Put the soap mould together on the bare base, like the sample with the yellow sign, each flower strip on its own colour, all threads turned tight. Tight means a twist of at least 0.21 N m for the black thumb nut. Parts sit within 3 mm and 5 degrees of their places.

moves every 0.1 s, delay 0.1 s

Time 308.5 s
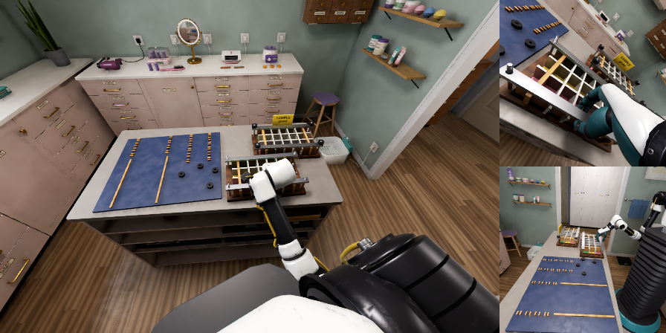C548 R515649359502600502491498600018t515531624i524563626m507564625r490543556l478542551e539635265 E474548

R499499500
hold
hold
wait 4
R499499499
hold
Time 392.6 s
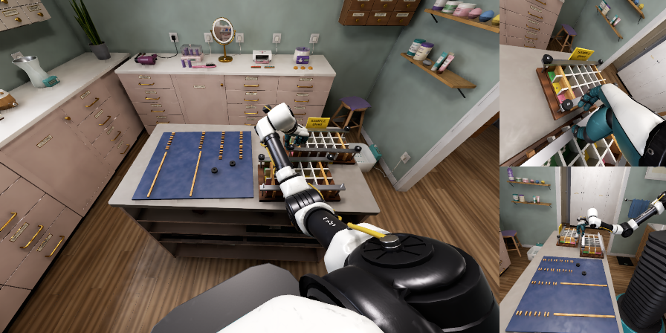C548 R543634401502600502575497566038t515520625i524573625m506574625r490540566l478539560e538614309 E474548

R486499495500472500500
R486498496500472500500
R486498496500472500500
R486498496500472500500
R486498495500472500500
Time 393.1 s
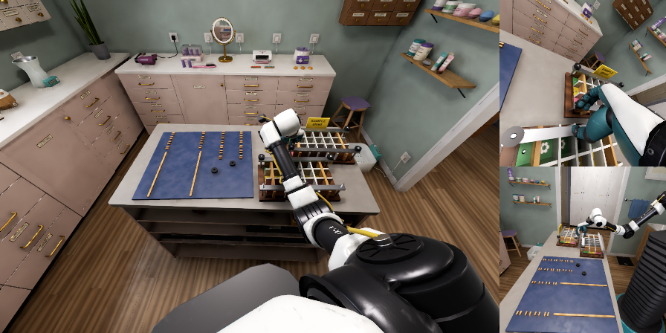C548 R536634400502600502538497593038t515520625i524573625m506574625r490540566l478539560e544618304 E474548

R486499496500473501500
R486498496500473501500
R486498496500472500500
R486498496500472500500
R486499496500472500500
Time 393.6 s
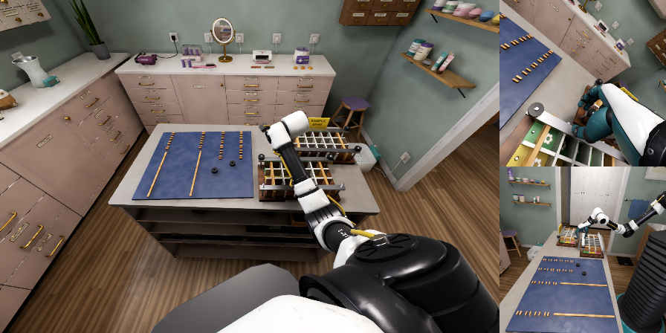C548 R530634398501600503493497600038t515520625i524573625m506574625r490540566l478539560e552618302 E474548

R486498496500472501500
R486497496500472501500
R486497496500472501500
R486498496500472500500
R486498496500472500500
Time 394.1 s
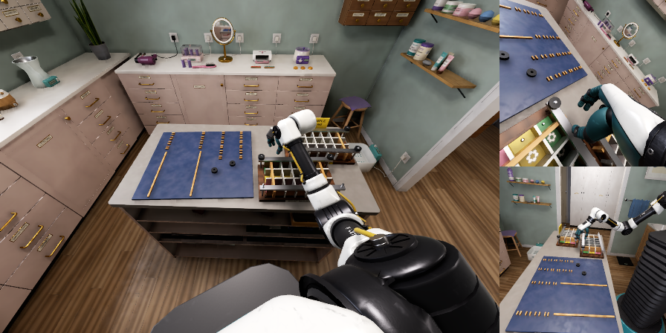C548 R523634397499600502449498586038t515520625i524573625m506574625r490540566l478539560e557615304 E474548

R486498496500473500500
R486498496500473501500
R486499496500472501500
R486498496500472500500
R486498496500472500500
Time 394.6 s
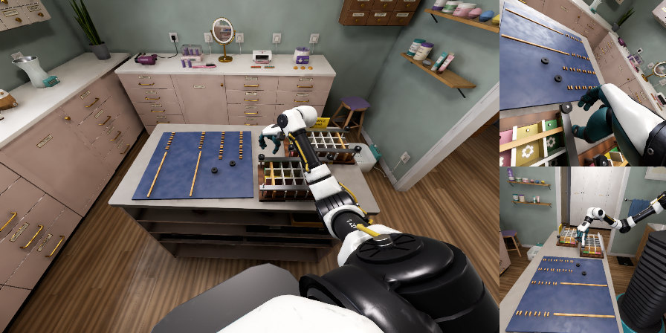C548 R517634395498600502416498555038t515520625i524573625m506574625r490540566l478539560e556611310 E474548

R485498496500472500500
R486498496500473500500
R487498496500475500500
R489498496500478500500
R492502497500484500500
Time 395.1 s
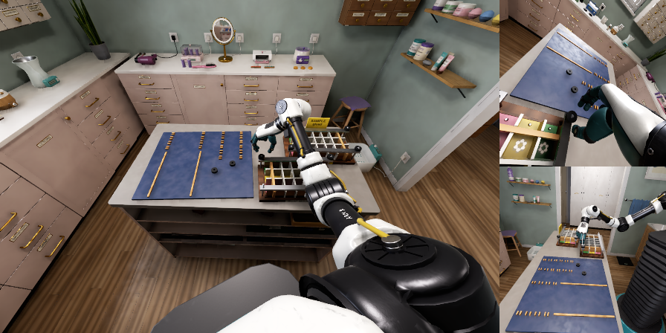C548 R511634394498600501401498515038t515520625i524573625m506574625r490540566l478539560e548605317 E474548

R495504498500490500500
R497504498
hold
hold
hold
hold
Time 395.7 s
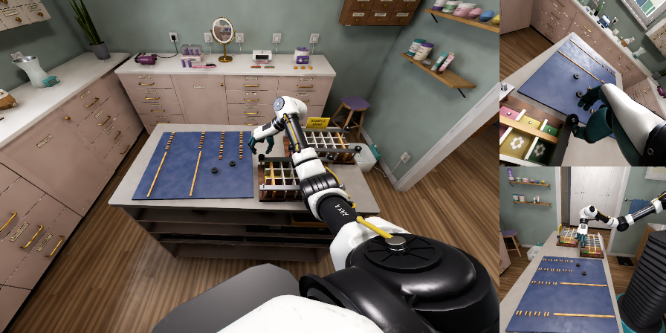C548 R510636394498600501400497506038t515520625i524573625m506574625r490540566l478539560e546604318 E474548

R502505498t500504499i500499500m500499500
R503512498t501511498i499495499m500496499r500500498l501501499
R503517498t500505499i500498500m500498500r499500500l501500500
R501515499t501510498i500495499m500495499r500500498l500500498
R500511498t499495501i501501501m500500501r500500501l500500501
R499506499
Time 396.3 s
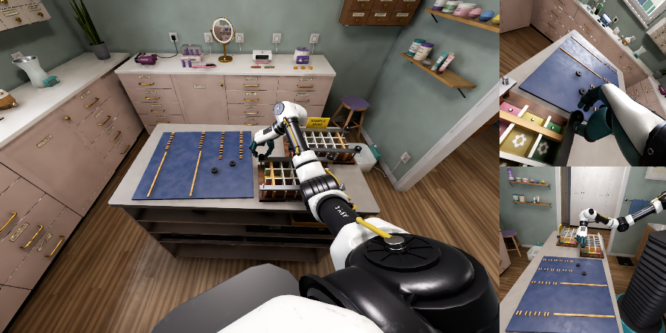C548 R511642393498600500400498506025t516529623i524569625m506569624r490540565l479539558e546605317 E474548

Rt499492502
R499499499t500497501i500501500
Rt500499500
hold
hold
hold
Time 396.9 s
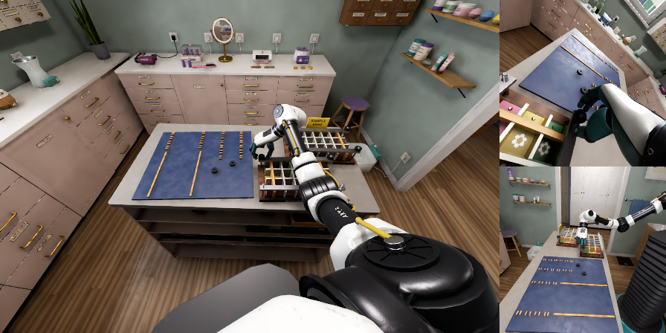C548 R511644393498600501400497506034t515522624i524571626m506571625r490540566l479539560e546606317 E474548

R500498499500488500500
R500498499500476500500
R499497499500468500500
R498498499500470499500
R498497498500478499500
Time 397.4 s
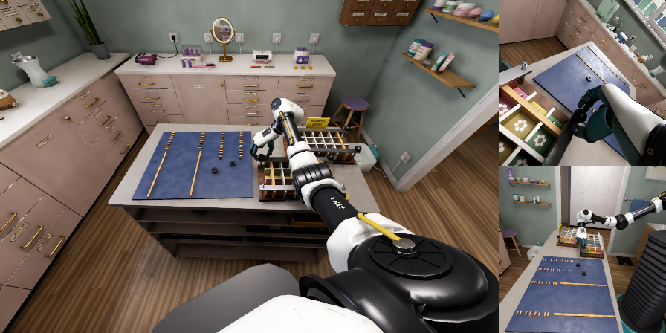C548 R511644394498600500404498473034t515522624i524571626m506571625r490540566l479539560e537595325 E474548

R499497497
hold
Rt500504500i500496500m500496500
Rt500507500i500493500m500494500
Rt501510498i499495499m500495498r500500499l500500499
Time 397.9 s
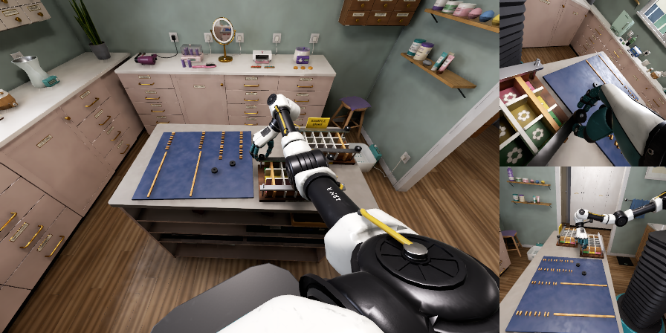C548 R511644393498600499407498463027t515525624i524568626m506568626r490540566l479539560e535591327 E474548

Rt500505500i500494500m500497500r500500501l500500499
Rt500502500i500498500r500500501
Rt501512497i499493498m500493498r500500498l500500499
Rt502523492i498489496m500488495l501500497
Rt503528490i498487496m500487494r500500497
Rt502526490r500500497l501501497
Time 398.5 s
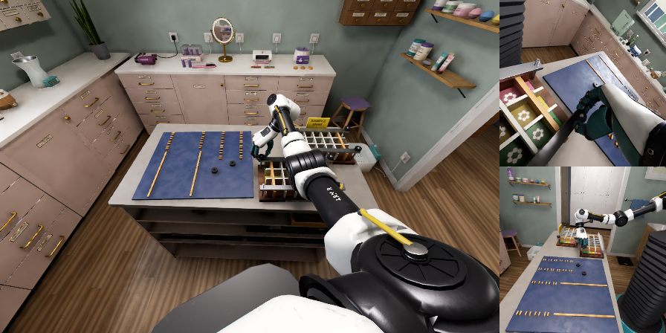C548 R511644393498600499407498463021t516529624i524564625m506565625r490540564l479539557e535591327 E474548

R499498499500509500500t502527490i498486496m499486494r500500497
R499498498501520500500r500500497l500500498
R500498498501529500500r500500497l500500498
R500498498501535501500
R500498499500541501500r500501497l500501498
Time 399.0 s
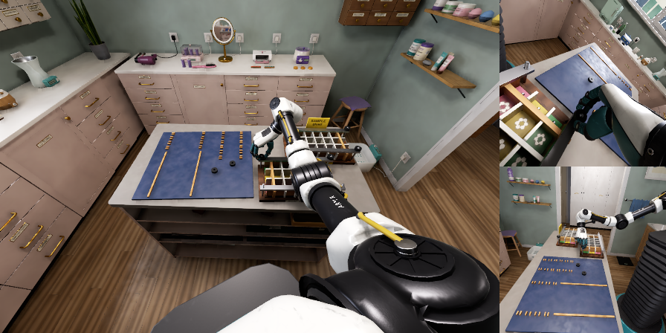C548 R511644393499600500401499489020t515529624i525563625m506565625r490540560l479540554e543603320 E474548

R499498499501546501500
R499498499501548500500
R499498499501548500500r499501499l500501499
R500498499500548500500
R500498499500548501500
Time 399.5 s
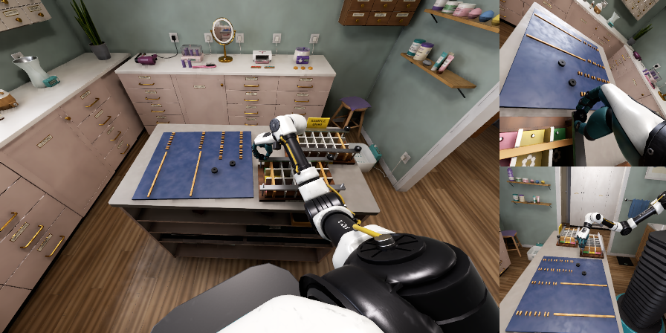C548 R510644394499600502419498559020t515529624i525563625m506565625r490541557l478541552e549617304 E474548

R500498500501547500500r500501499
R500498499501548500500
R500498499500548499500
R501498499500548499500
R501498499500548499500
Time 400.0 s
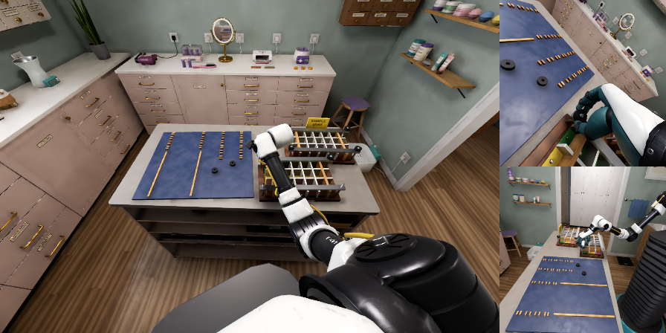C548 R510644394499600502484498599020t514529624i525563625m506565625r490542556l478542551e534624296 E474548

R501497499501539499500
R501497499501528499500
R501497499500518499500
R501497499500515499500
R502497499500515499500
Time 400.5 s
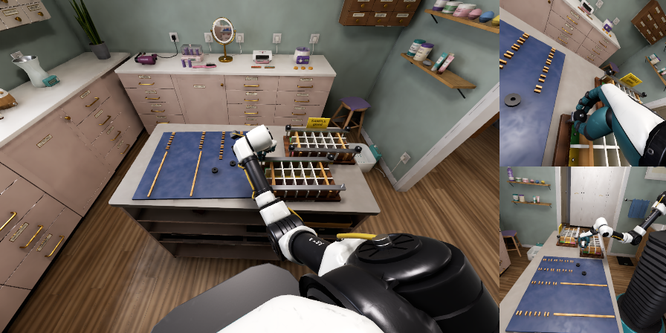C548 R511644394501600503534497594020t514529624i525563625m506565625r490542556l478542551e523622296 E474548

R501497498500515499500
R501497498500515500500
R502497498500515500500
R502497498500515500500t504527489i497487495r500501499
R501497498500515499500
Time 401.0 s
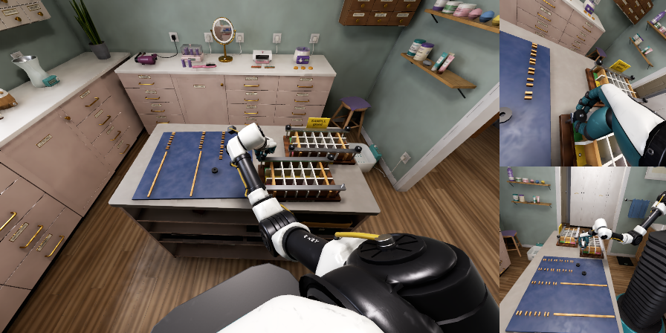C548 R511644393501600503556497583020t515529624i525563625m506565625r490542556l478542551e518620298 E474548

R501497498500511499500
hold
hold
R502497498500506500500
R502497498500511500500
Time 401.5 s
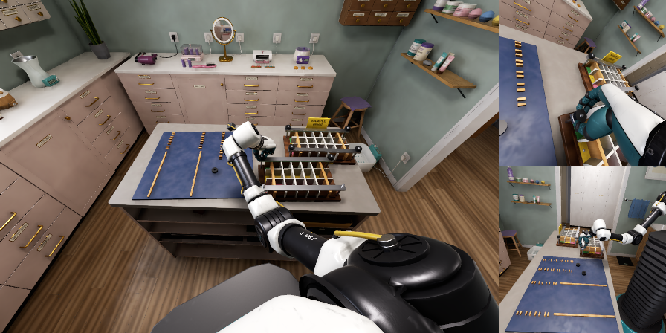C548 R511644393502600503566497575020t515529624i524563625m506565625r490543556l478542551e516618299 E474548

R502497498500514500500
R501497498500514499500
R501497498500515499500
R501497498499515500500
R502497498499515500500
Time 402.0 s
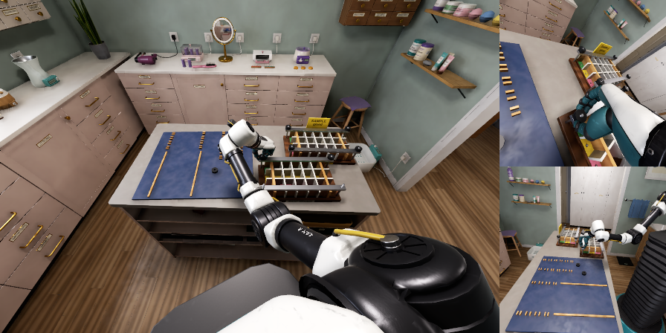C548 R511644393502600502581497558020t516529624i524563625m506565625r490543556l478542551e512614303 E474548

R502497498500514500500
R501497498500509500500
R501497498500504500500
hold
hold
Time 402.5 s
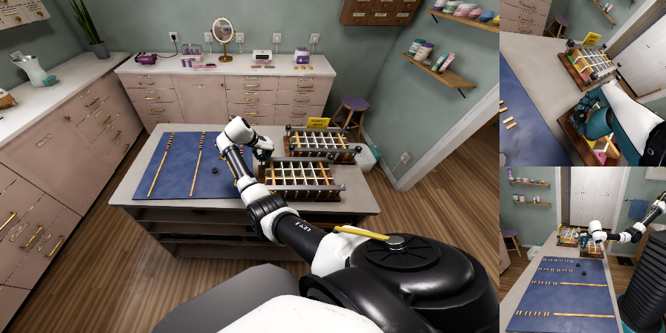C548 R511644393502600502589497545020t516529624i524563625m506565625r490543556l478542551e511612305 E474548

R501497498500505500500
R501497498500511500500
R501497498499514500500
R501497498499515500500
R501497497499515500500
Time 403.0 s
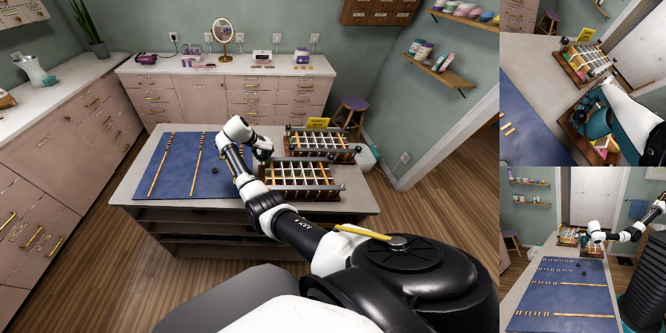C548 R511644394503600502594497533020t516529624i524563625m506565625r490543556l478542551e509608308 E474548

R501497497500515500500
R501497497500515500500t502527490m500487495
R501497497500514500500
R501497497499509500500
hold
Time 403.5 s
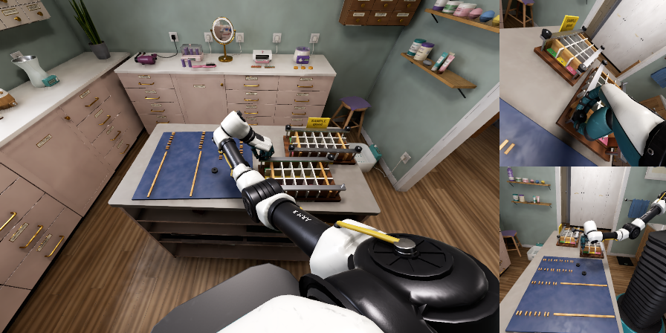C548 R511644393503600502599497510020t515529624i524563625m506565625r490543556l478542551e507602313 E474548

hold
hold
R501497497500505500500
R501497497500511500500
R501497497500514500500
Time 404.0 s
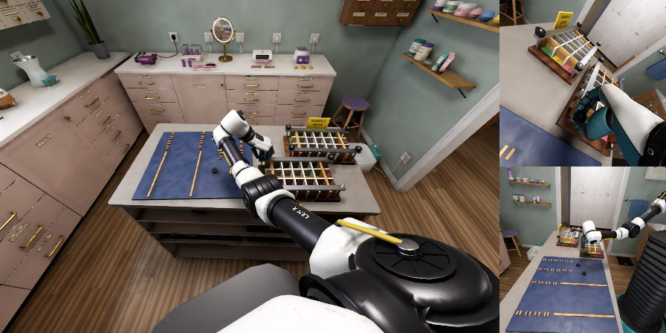C548 R511644393503600501600497502020t515529624i524563625m507565625r490543556l478542551e506599314 E474548

R501497497499515501500
R501497497499514501500
R501497497499514501500
R501497497500509500500
hold
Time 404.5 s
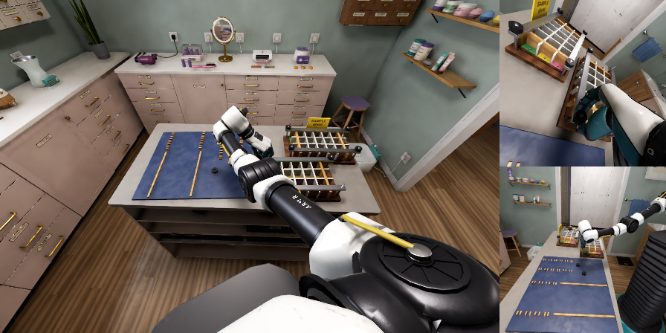C548 R511644394503600500598497481020t514529624i524563625m507565625r490543556l478542551e505590320 E474548

hold
Rt505527490m499486494
hold
Rt503514496i499494498m500493497
Rt499500500i500499500m501500500
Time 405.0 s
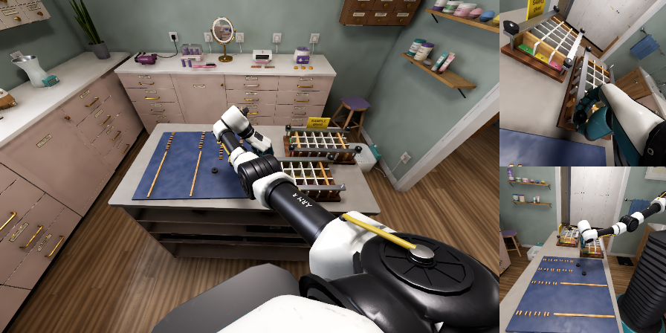C548 R511644394503600501598497480020t514529624i524563625m506565625r490543556l478542551e505589320 E474548

Rt499498500i500502500m500502500
Rt500497500i500504500m500504500
Rt500495500i500508500m499507500r500499502l500499501
Rt501496500m500504500r500497503l500500503
Rr500498506l501498505
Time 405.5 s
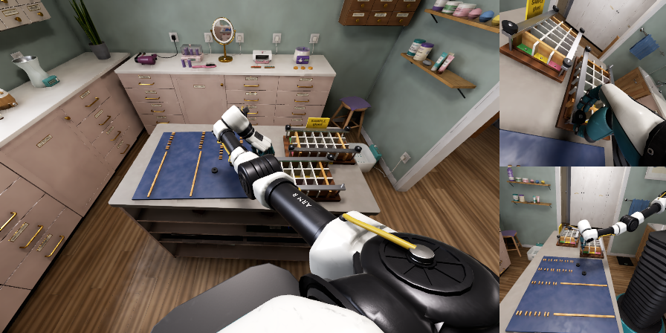C548 R511644394503600500598497480034t514522624i524570625m506572626r490541557l478541552e505589321 E474548

Rt501500500i499501500r500499504l500499503
Rl501498504
Rr500500502
Rl501499503
Rr500500502
Rr500500502
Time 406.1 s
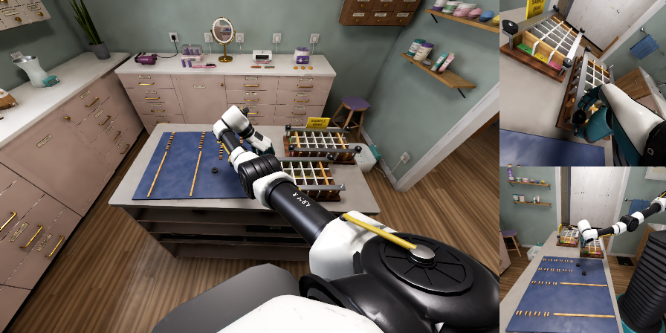C548 R511644394503600500598497480034t515522624i523571625m507571625r490540564l479539559e505589321 E474548

Rr500500502
Rr500500502
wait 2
R498498499500488500500
R497498500500475500500
R497499499500465500500
R499498499500459500500
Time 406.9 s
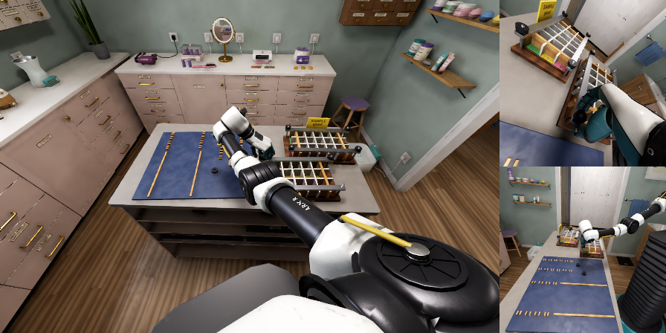C548 R510644394503600500600497500034t515522624i523571625m507571625r490540566l479539559e506600315 E474548

R499499498500453500500
R500499498500450499500
R500498498500449499500
R500498498500450499500
R500498498500450500500
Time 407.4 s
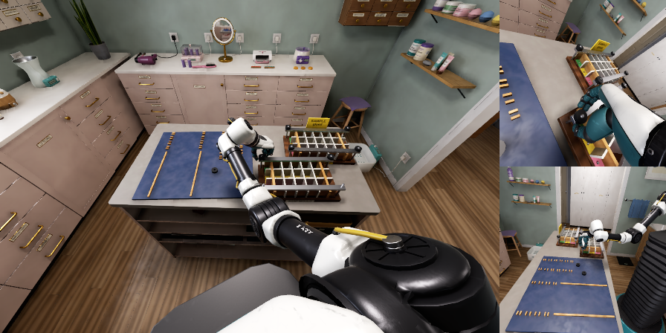C548 R510644394502600502571497570034t515522624i523571625m507571625r490540566l479539559e515618300 E474548

R500499499500449500500
R500498499501453500500t500507500i500493500m500492500
R500498499501469500500t500503500i500499500m500498500
Rt501512497i500495499m499494498r500500498l500501499
R499498499t500499500i500495500m500494500r500500501l500500501
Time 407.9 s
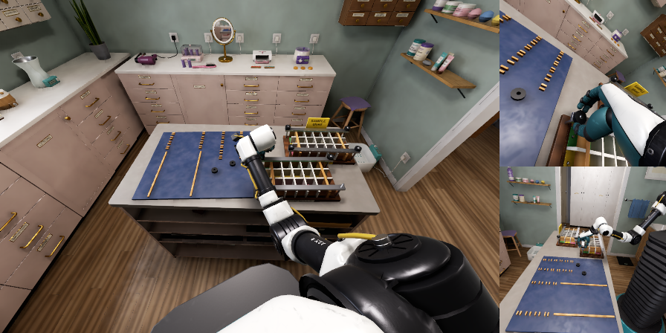C548 R510644394501600503512497599028t515525625i523568625m507567625r490540566l479539559e527623296 E474548

Ri500496500m500495500r500500501l500500501
Ri500497500m500502500
Rt500503500i500499500m500498499
Rt501514497i499495499m500493498r500500498l500500498
Rt502523493i499491497m499488496r500500497l501500497
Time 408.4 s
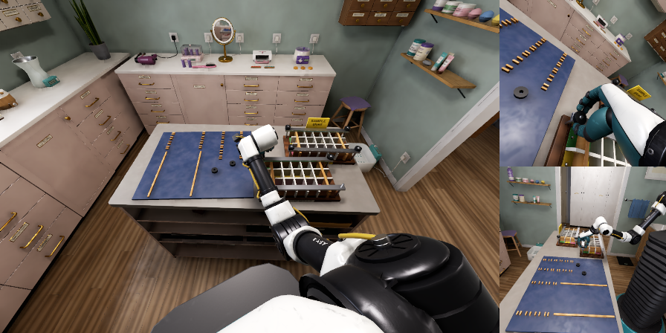C548 R510644394501600503511497599024t515525625i523563625m507564625r490540566l479539560e527623296 E474548

Rt501516496i499494498m499491497r500500497
R500498499500501500500t501517495i499494498m499490496r500500497l501501497
R500498499500506500500t501519495i499493498r500500497
R500498499500511500500t501519494r500500497l500500498
R500498499500514500500t501520494m500489496r500500497l500500498
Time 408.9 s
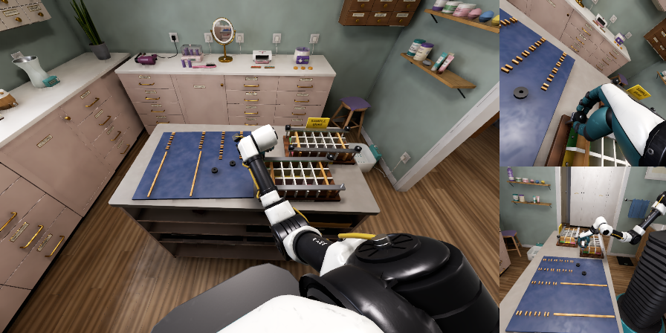C548 R510644394501600503516497599020t515527624i523561625m506563625r490540561l479540555e526623296 E474548

R500498499500515500500t502523492i499492497m500487494l500500498
R500498499500515500500t503525491i498490497m499486494r500501497l500501498
R500498498500515500500t504527490i498490496m499485493l500501498
R500498498500515500500
R500498498500515500500r499501499l500501499
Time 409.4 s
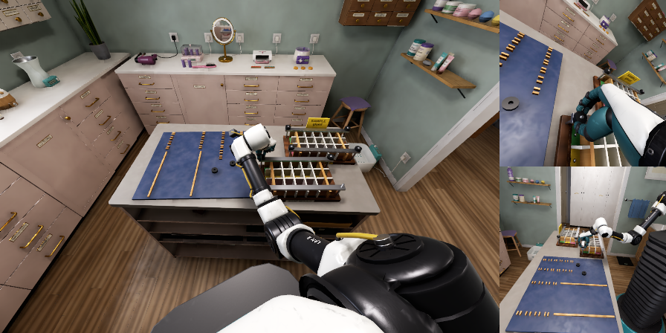C548 R510644394501600503539497592020t515528624i523561625m506564625r490541557l479541552e521622297 E474548

R500498498500515500500
R499498498500514500500
R499498498500509500500r500501499l500501499
hold
hold
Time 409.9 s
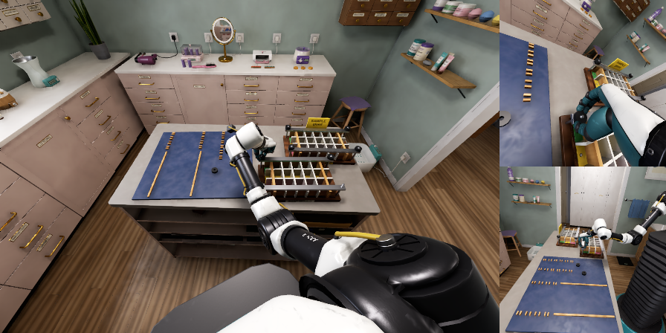C548 R510644394501600503556497583020t514528624i523561624m507564625r490542556l478542551e518620298 E474548

R500498498500506500500
R500498498500511500500
R499498498500515500500
R499498498500515500500
R499498498500515500500
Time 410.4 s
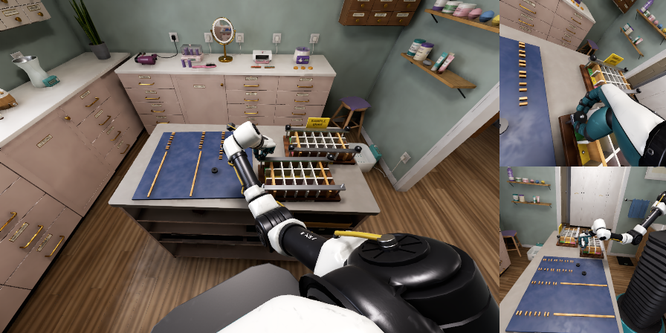C548 R510644394502600503567497574020t514528624i523561624m507564625r490542556l478542551e515618300 E474548

R499498498500515500500t505525491m499483492r500501500
R499498498500515500500
R499498498500514500500
R499498498500509500500
hold
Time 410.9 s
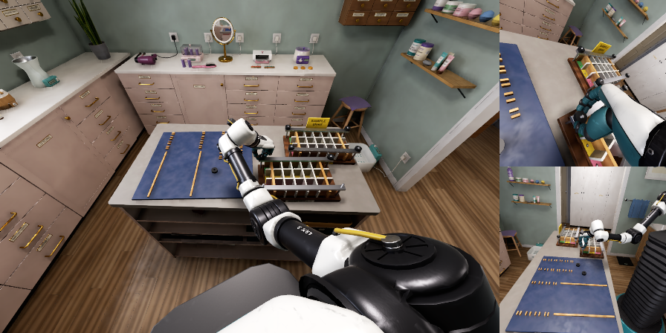C548 R510644394503600502582497557020t515528624i523561624m508564625r490543556l478542551e512614303 E474548

hold
R499498498500506500500
R499498498500511500500
R499498498500515501500
R499498498500515501500
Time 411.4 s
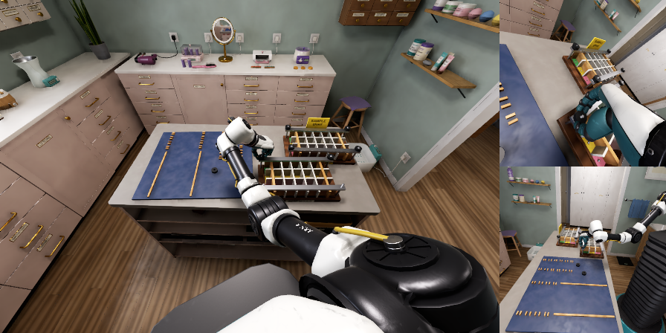C548 R510644394503600502587496548020t515528624i523561624m508564625r490543556l478542551e510611306 E474548

R499498498500515501500
R498498498500515500500
R498498498500515500500
R498498498500514500500t507525491m498482492
R498498498500510500500
